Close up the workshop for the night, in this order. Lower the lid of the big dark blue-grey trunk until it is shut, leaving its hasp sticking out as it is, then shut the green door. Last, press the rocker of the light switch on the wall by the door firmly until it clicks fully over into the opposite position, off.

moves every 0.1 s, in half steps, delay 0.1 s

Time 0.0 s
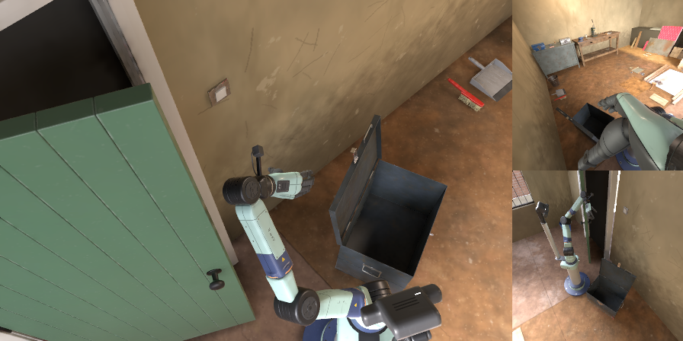C562 R500805411506576565599505484096t515488623i521606624m504606625r487607622l472604602e500835320

hold
Rm500498500
Ri498500500m500481499r500489501l500498501
Ri496500500m500456485r500458494l502476507
Ri495500500m502445462r502437467l506446496
Rm502458456r503449447l507439468
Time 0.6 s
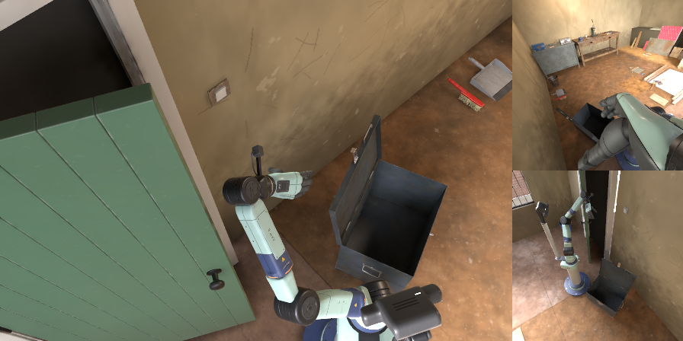C562 R500805411506576565599505484081t515488623i517606624m504562610r488563614l474578609e500835320

Ri498500500m502482468r502476456l505461455
Rr501496479l501489465
Rm500499494l500501483
Rt500501500i500499500m500500496r500501495
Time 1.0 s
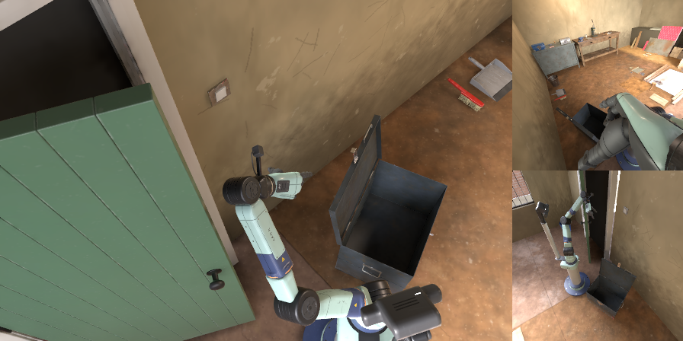C562 R500805411506576565599505484071t515488623i516605624m506544577r490539570l478539562e500835320

R513502508498494498500t500511501i500489501l501500497
R536504521497486496500t500514501i500488501
R564508536495476491500t500515501i500485501
R585516547493466489500t500513500i500486500
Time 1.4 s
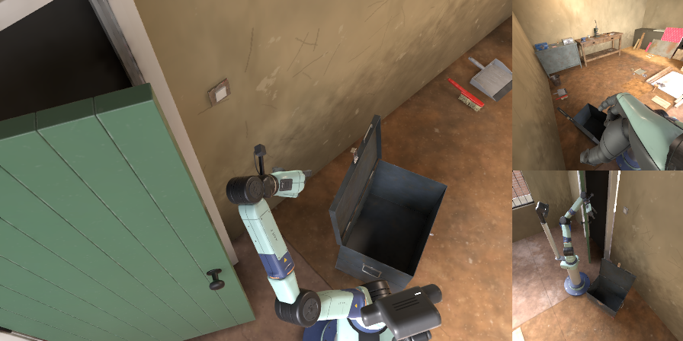C562 R504806414504577564599503490052t515501624i516592625m506544575r490540566l479539560e502834318

R598524555492460485500t500513500i500487500
R603532560492456483500t500513500i500488500
R605536562492456481500t500512500i500488500
R603538564492456481500t500510500i500494500
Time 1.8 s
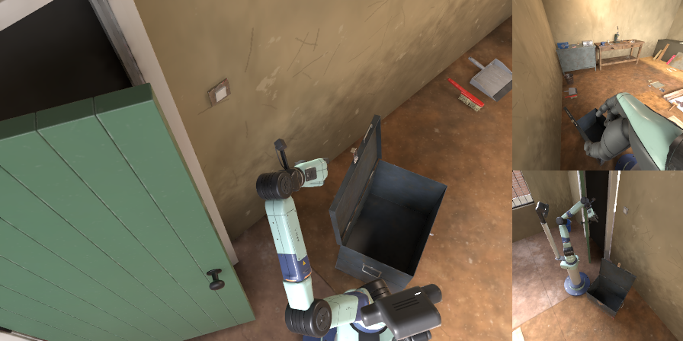C562 R522811424495580559598493517025t515518624i516574625m506544575r490540566l479539560e511829310

R602538570493456479500t500507500i500495500
R599538573493456479500t500502500i499497500
R600538582495456477500t500499500i499499500
R600538587495458475500t501508498i501490498m500500498r500500499l500500498
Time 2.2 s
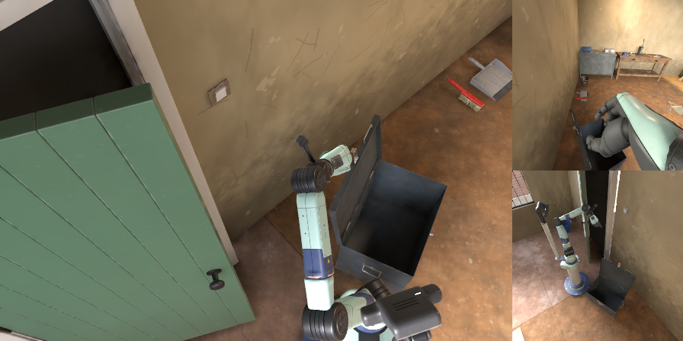C562 R537817434491583554591485539020t515522624i515571625m506544574r490540566l479539560e522822307

R599540595497460475500t500501500i500498500m501500500r500499500l500500499
R598540601497462473500t501509498i501491498m500500499r500500499l500500499
R595544605497464473500t499497501i499504501m500500501r500500501l500500501
R591548607496466471500
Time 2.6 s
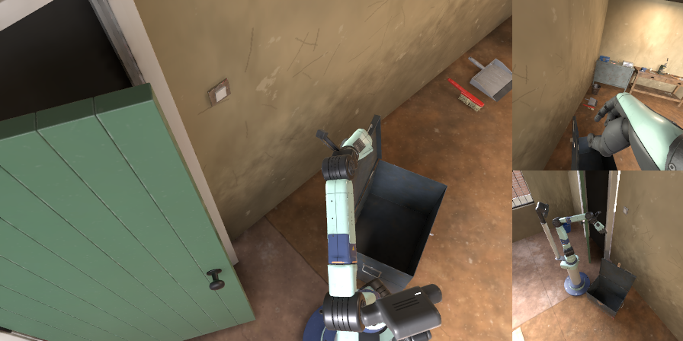C562 R555825453492587549575472561013t516527624i516566625m506544574r490540566l479539559e535814314

R587554606496468471500
R583562604498470469500
R580572597500472468500
R575584590502470466500
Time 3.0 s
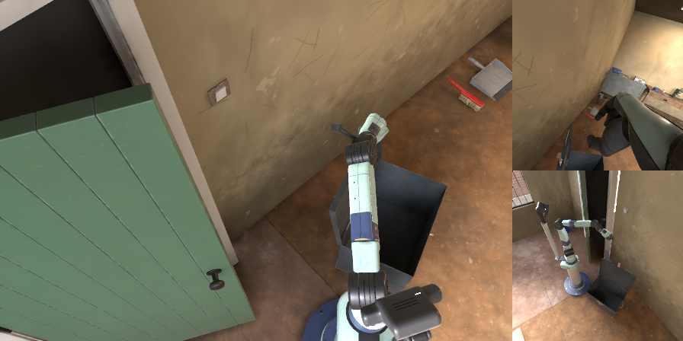C562 R568835469499588547557462573018t515524625i515570625m506544574r490540566l478539560e551808327

R569594577503470464500
R560600566505468464500
R554606553505466464500
R550612547504462468500
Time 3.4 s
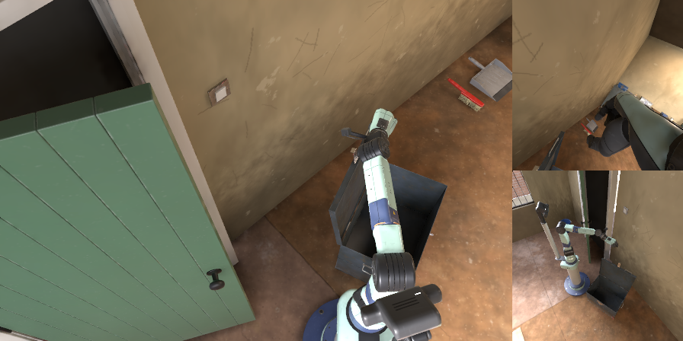C562 R578850479508587548537453580018t515524625i515570626m506544574r490540566l478539560e568807336

R549618545502460472500
R550622547499458478500
R550626553496458481500
R551626557494456485500
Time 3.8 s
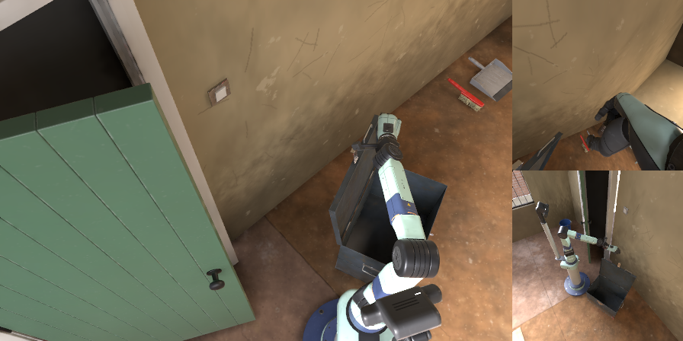C562 R586869487509586550511449585018t515524625i515570625m506544574r490540566l478539560e584809347

R547628560493458489500e592544597
R544626564493458493500e590552600
R535624569494458497500e583562606
R527624570496456499500e579574609
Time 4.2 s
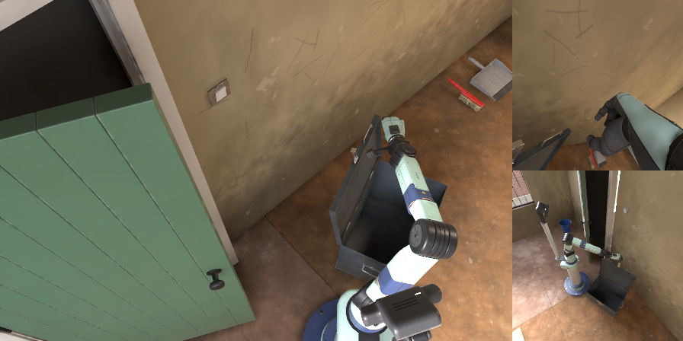C562 R593891498501588548487453587018t515524625i515570625m506544574r490540566l478539560e599817363

R517624573498456504500e578586611
R509624574499454506500e574600612
R499618568503456510500
R492606561505458511500
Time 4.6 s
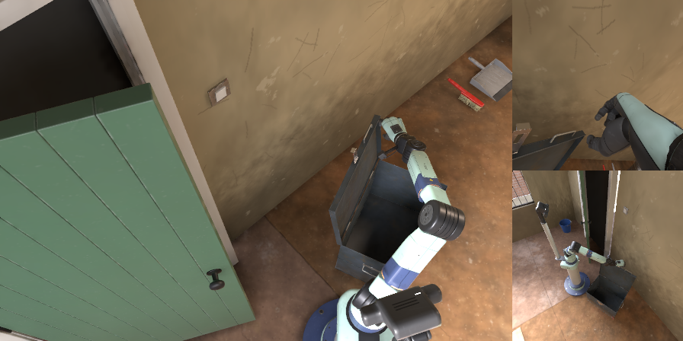C562 R594913511484588545464453580018t515524625i515570625m506544574r490540566l478539560e611832382

R490588547505466511500
R487570537505472511500
R493548521503482506500
R494526511501490504500
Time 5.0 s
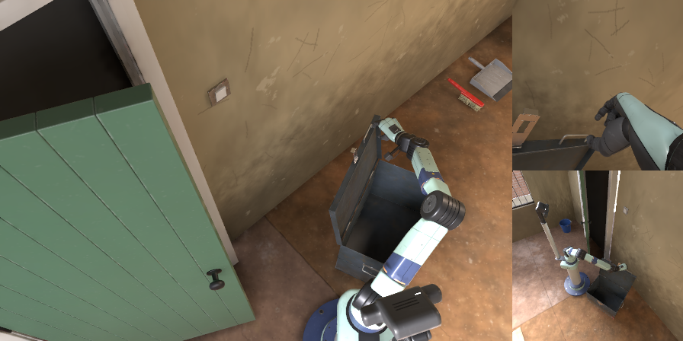C562 R592924517473586543455449573018t515524625i515570625m506544574r490540566l478539560e617846394

hold
hold
hold
R495516507
R490532515
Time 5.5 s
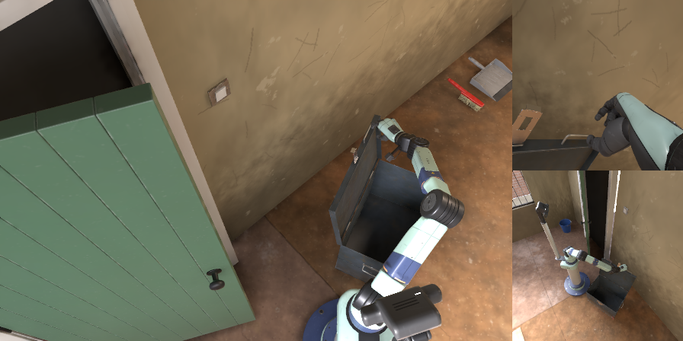C562 R592926517472586543454449572018t515524625i515570625m506544574r490540566l478539560e617848395

R485552522e511544528
R482560528
R480568530
R478568531
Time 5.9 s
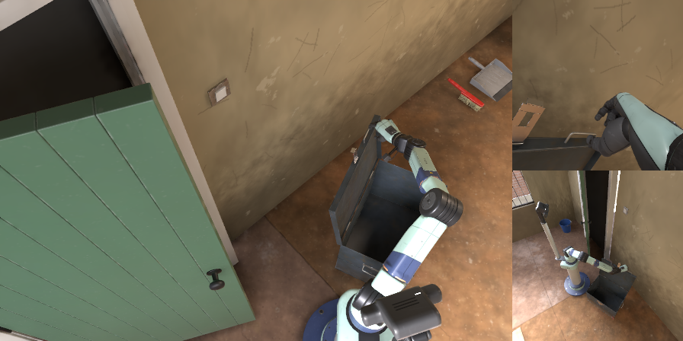C562 R589935521472586543454449572018t515524625i515570625m506544574r490540566l478539560e618855400

R482562530
R483554526
R487542521
R490532515
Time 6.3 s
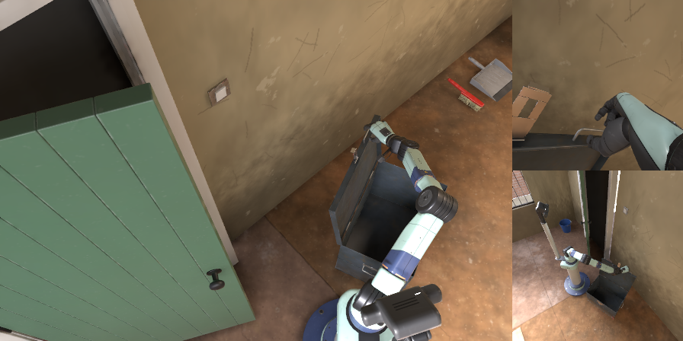C562 R586944526472586543454449572018t515524625i515570625m506544574r490540566l478539560e618863405

R493520509
hold
hold
hold
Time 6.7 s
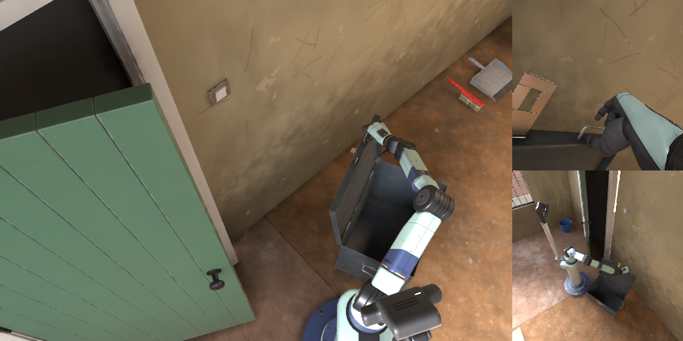C562 R585947527472586543454449572018t515524625i515570625m506544574r490540566l478539560e617865407

R500502500t500506500i500495500
hold
R500504502t500506500i500494500
R500504502t500505500i500494500
R500506502t500504500i500494500
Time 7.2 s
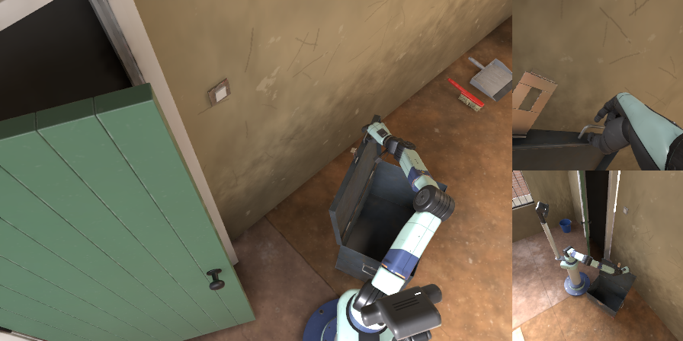C562 R585947527472586543454449572009t515530625i515564626m506544574r490540566l478539560e617866407

R500506502t500505500i501494500
R500506502t500505500i501494500
R498506502t500505500i501494500
R498504502t500505500i501494500
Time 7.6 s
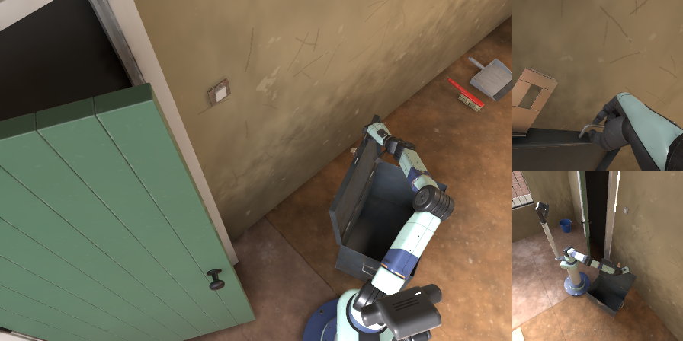C562 R585948528472586543454449572000t515535625i516557626m506544574r490540566l478539560e617867407

R498504502t500505500i501494500
Rt500505500i500496499
Rt500503499i500495499
R508500497500502500500t500509497i501490497m500500498r500500498l500500499e511502493
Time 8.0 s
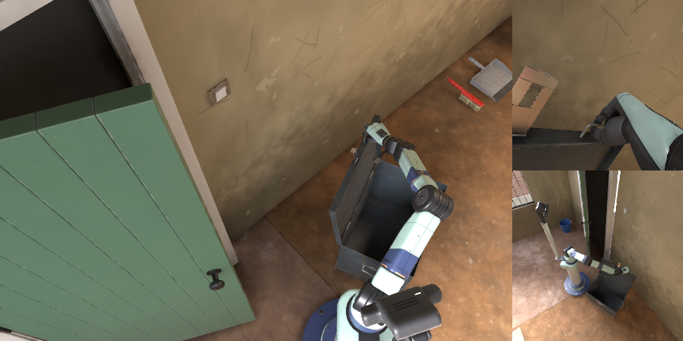C562 R585949528472586543454449572000t515540625i517552626m506544574r490540566l478539560e617867408

R517498490t501507497i502492497m500500497r500500497l501500497
R535496482498506500500t502513495i503485494m500500497r500500497
R548494474498506498500t502519492i504479491m500500497r500500497
R561494467496508498500t502519492m500500497r500500497l501500498
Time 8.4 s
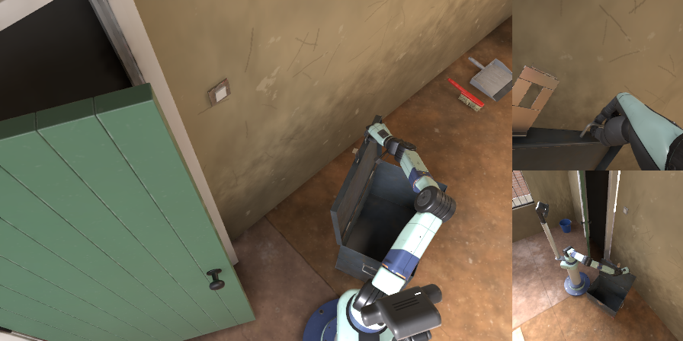C562 R588948526473586543455449573000t515541624i519551626m506544571r490540564l479539557e620866405

R576496459496510498500t502515494i501482492m500500497r500500497l501500498
R589500451496514498500t502510496i501488495m500500497r500500497l500500498e538478453
R604504443494516497500t502509497i502490496m500500497r500500497l500500498e545480447
R613512438494516497500m500500497l500500498
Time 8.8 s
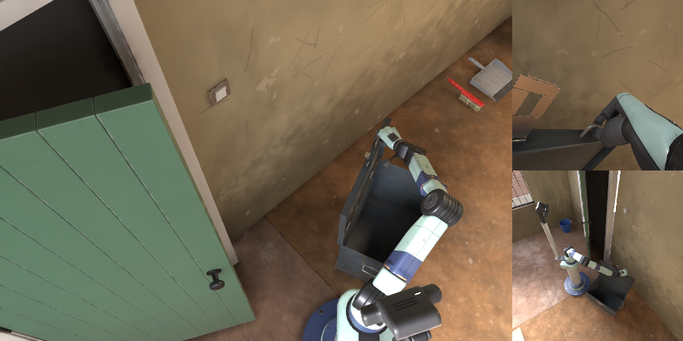C562 R601948519478587544459451577000t514541624i517550625m506544567r490540560l479539555e625862398

R617518434494516497500t502510497m500500497r500501497l500501498
R617528434494516499500m500500497l500501498
R617536434494518499500m500501498
R613544436492518499500r500501499l500501499e540510459
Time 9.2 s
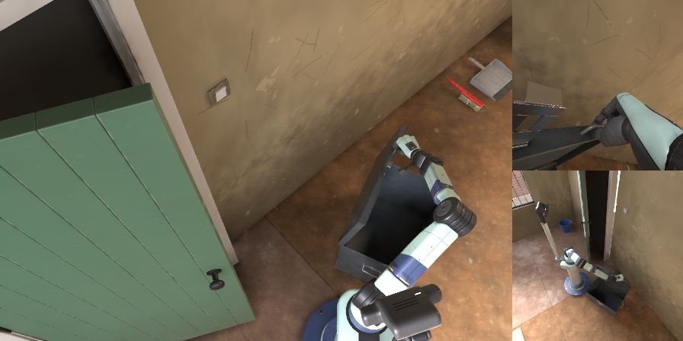C562 R623952507483589542467454583000t514541624i517550625m506544563r490541557l479540552e632860390

R613552438492518497500t502509497m500501499l500501499
R611560440492516497500t502510497i501489496r499502499
R606566443494516497500
R602574445494518497500t503512496i502487495
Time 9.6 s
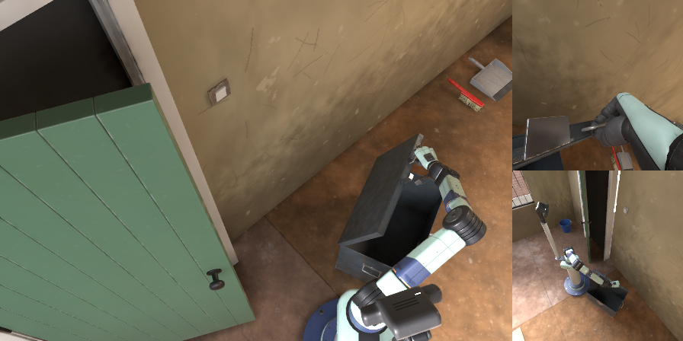C562 R639960498488591540474458587000t513541624i517550625m506545562r490542556l478541551e638864384

R598580446494518497500t504515495i503485494e540548473
R593588448492518499500t505518493i503484493e539556477
R589592451492518499500t505519492i503483492
R583600452492518499500t506521491i504481491
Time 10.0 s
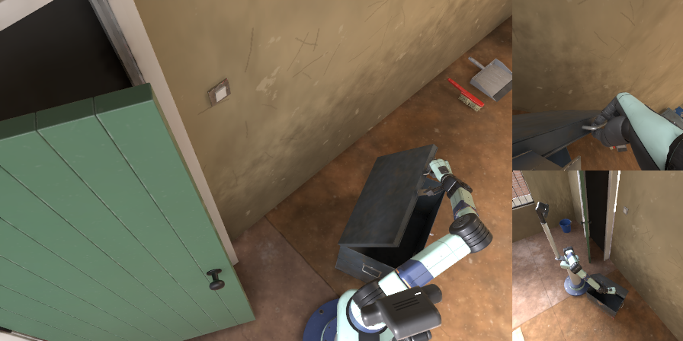C562 R658975488493592537484462591000t511541624i517549625m506545562r490542556l478541551e645872380

R576604455494518499500t506520492
R572610459494518499500
R567614464494518499500t508520492e523590491
R561618467492518497500t506519493e519596492
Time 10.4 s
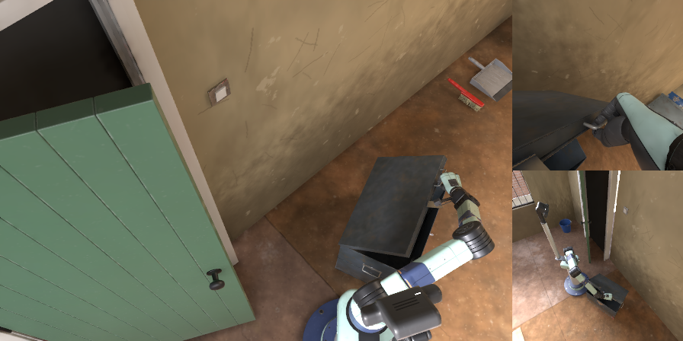C562 R671993481497594535493465594000t511542623i517549625m506545562r490542556l478541551e649885379

R554622471494518497500
R546626474494518499500
R539626477494518499500
R533622482494518499500
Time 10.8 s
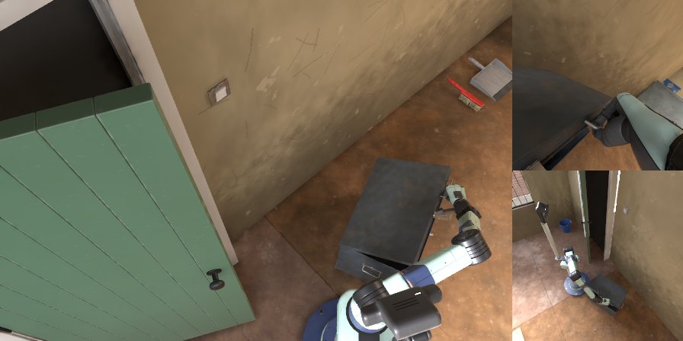C562 R679999476500595532501468595000t510541624i517548625m506545562r490542556l478541551e651902379

R524616487494516499500t507520492e487602508
R517604490494514499500e483596508
R513592494496512499500
R508578497496512499500
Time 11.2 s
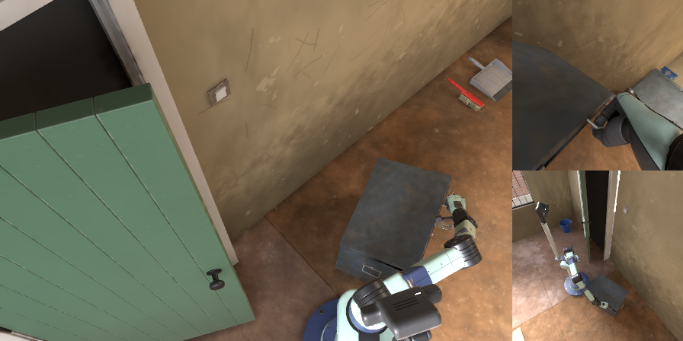C562 R684999472502596528510472596000t510541624i517548625m506545562r490542556l478541551e648919380

R504566499496510499500
R502550500
R500538502498506500500
R499526504
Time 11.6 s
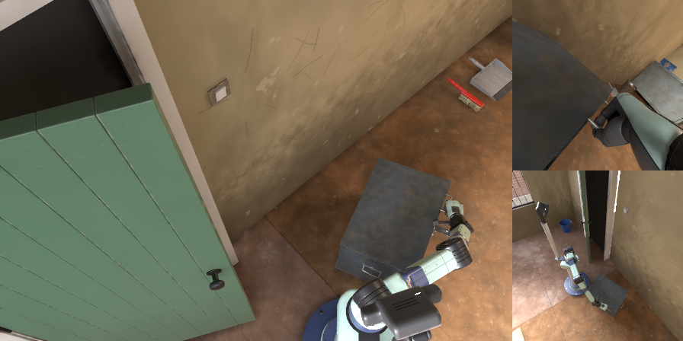C562 R685999472503597526514474596000t510541624i517548625m506545562r490542556l478541551e644928382

R499518504
R499514504500504498500
R499512504
R499512504
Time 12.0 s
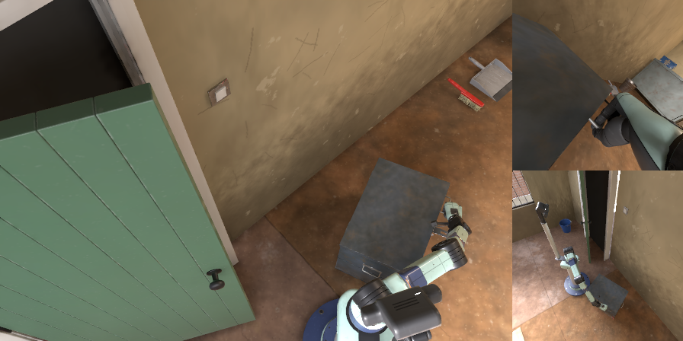C562 R685999471504597526516474595000t510541624i517548625m506545562r490542556l478541551e643932383

R498512504498502500500
R498512504
R498512504498504500500
R498512504
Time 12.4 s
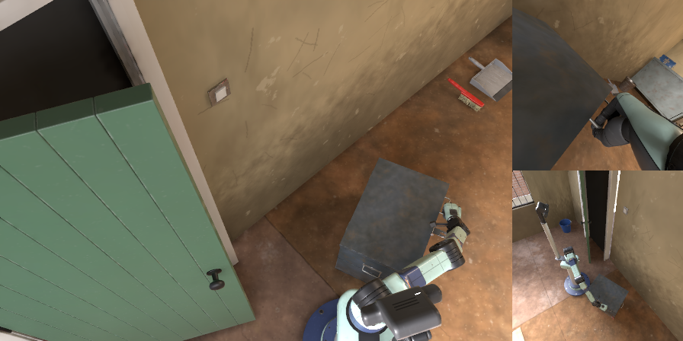C562 R685999471504597525517475595000t510541624i517548625m506545562r490542556l478541551e641935384

R498512504
R498510504
hold
hold
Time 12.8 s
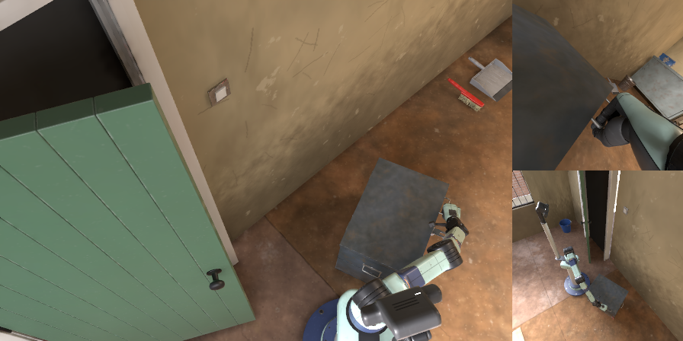C562 R685999472505597525518475595000t510542624i517548625m506545562r490542556l478541551e640937384

hold
Rt507519493
Rt506509496i502492496m500500502r500500502l500499501
R500500500t505491500i499513501m500499507r500499503l501499503
Rt504478501i498525502r500498508l501498507
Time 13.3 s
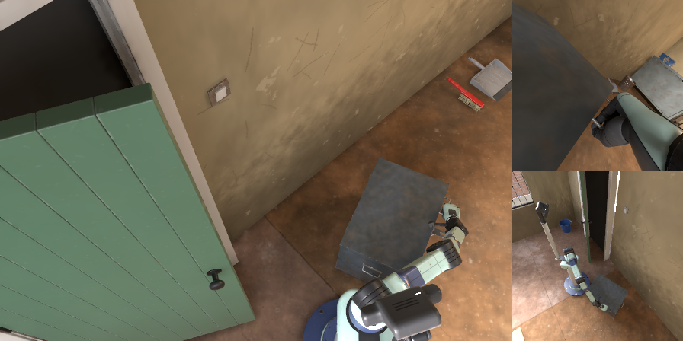C562 R685999472505597525518475595000t514538623i517553625m506544567r490542558l478540553e640937384

Rt503476501i497526501m500499508r500499505
Rt500483501m500499504
Rt500494500m500499504r500500502l500500502
Rm500500503l500500502
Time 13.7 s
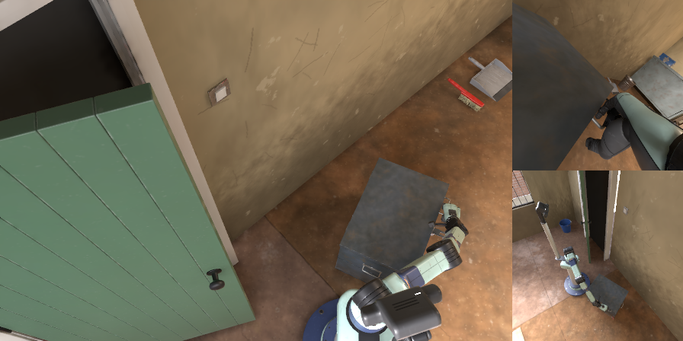C562 R685999472505597525518475595026t515518625i515576626m506543572r490541564l479539558e640936384

Rm500500504r500500502
Rm500501504r500500502
hold
hold
Rm500501503
hold
R500502500m499501503
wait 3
R498500500
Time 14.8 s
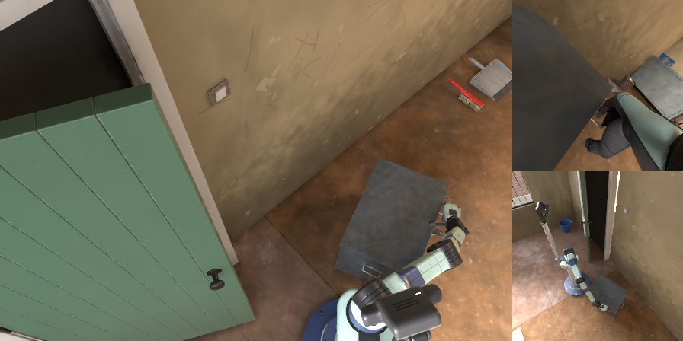C562 R686999472505597525518475595027t515518625i515576626m506544575r490541566l478539560e640936384

R498496500
R498492498m500501501
R501488496m501501500
R503484494m501500499
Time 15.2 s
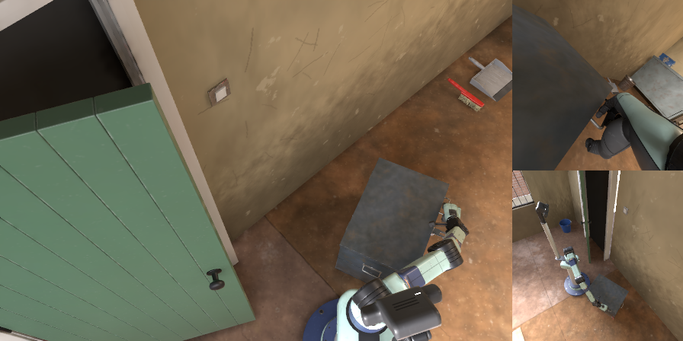C562 R685999471505597525518475595027t515518625i515576626m506544576r490541566l478539560e641935383

R505480493
R507474493m500499499
R510468487
R512460483e529460476
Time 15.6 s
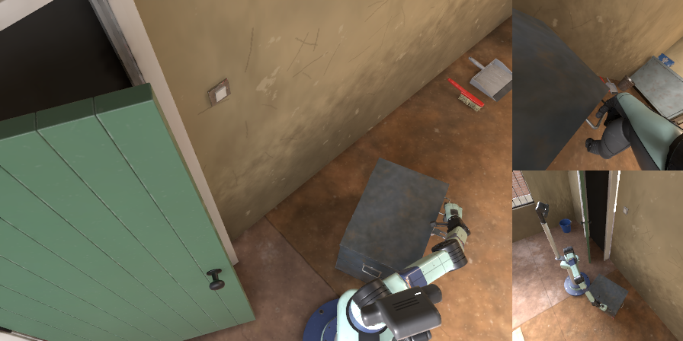C562 R686999470505597525518475595027t515518625i516577626m506543575r490541566l478539560e644930382

R515446480504500499500
R511428477507498495500i499498499
R497404479511494489500
R484380484514490486500e555420400
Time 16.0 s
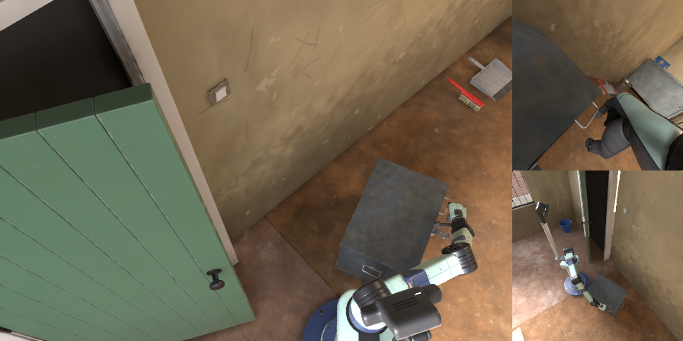C562 R688999467507596528516472595026t515518625i515575625m506543575r490541566l478539560e651920373

R473366488516486486500e550422392
R463360493516484486500e540426396
R452360496514482486500e528430405
R442364499512482485500e521434414
